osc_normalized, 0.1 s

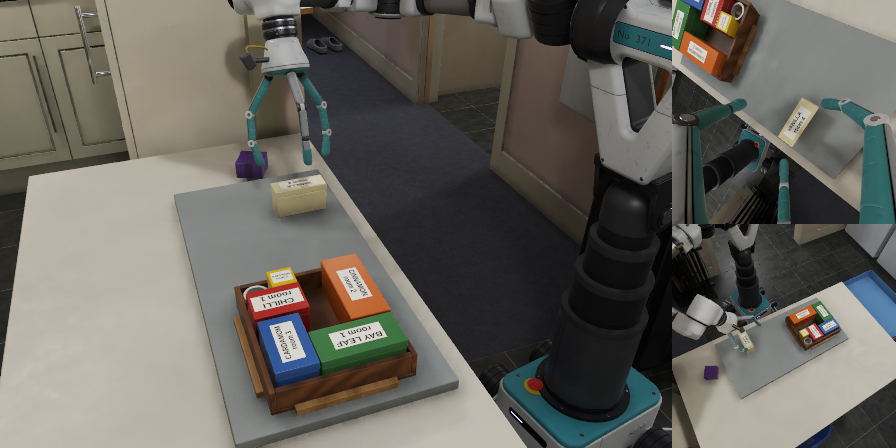R 507 -332 134, 8 38 -92, -16 -91 -39, 127, tips 0 -70 199, 60 35 200, -60 35 200. Base. Camera 920 570 645, -40 -73 -55, -88 48 -1

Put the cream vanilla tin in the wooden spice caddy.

[0.003, 0.026, -0.062, 0.001, 0.000, 0.007, -0.46, 0.000, 0.000, 0.000, 0.000, 0.000, 0.000, 0.000, 0.000, 0.000, 0.000, 0.000, 0.000]
